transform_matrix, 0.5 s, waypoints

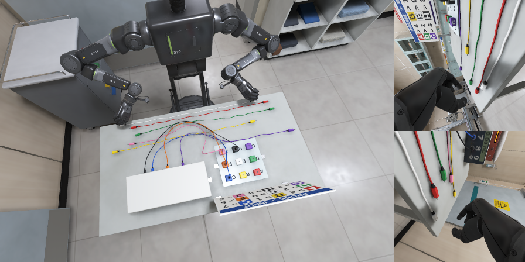R 244 -463 82, -2 -84 -55, 100 -2 0, 13, tips 16 28 125, 15 67 125, 6 44 74, -10 40 66, -21 40 59. L 256 371 81, 1 84 -55, -100 1 0, 13, tips 15 -27 124, 15 -66 125, 6 -44 74, -10 -41 66, -21 -39 60. Base. Camera 770 -48 1003, -36 3 -93, 19 98 -5
right matrix: 0.010 1.000 -0.020 0.244 0.545 -0.023 -0.838 -0.463 -0.838 -0.003 -0.545 0.082; gripper: 0.013; thumb: 0.016 0.028 0.125; index: 0.015 0.067 0.125; middle: 0.006 0.044 0.074; ring: -0.010 0.040 0.066; little: -0.021 0.040 0.059
left matrix: -0.004 -1.000 0.007 0.256 -0.547 0.008 0.837 0.371 -0.837 0.000 -0.547 0.081; gripper: 0.013; thumb: 0.015 -0.027 0.124; index: 0.015 -0.066 0.125; middle: 0.006 -0.044 0.074; ring: -0.010 -0.041 0.066; little: -0.021 -0.039 0.060
base: 0.000 0.000 0.000

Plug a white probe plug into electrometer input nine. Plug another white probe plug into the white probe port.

right matrix: 0.009 1.000 -0.020 0.246 0.546 -0.022 -0.837 -0.463 -0.838 -0.003 -0.546 0.024; gripper: 0.003; thumb: 0.015 0.032 0.124; index: 0.015 0.063 0.125; ring: -0.010 0.041 0.066; little: -0.021 0.039 0.059
left matrix: -0.004 -1.000 0.006 0.255 -0.546 0.007 0.838 0.372 -0.838 0.000 -0.546 0.025; gripper: 0.006; thumb: 0.015 -0.028 0.124; index: 0.015 -0.063 0.125; middle: 0.006 -0.044 0.075; ring: -0.010 -0.040 0.067
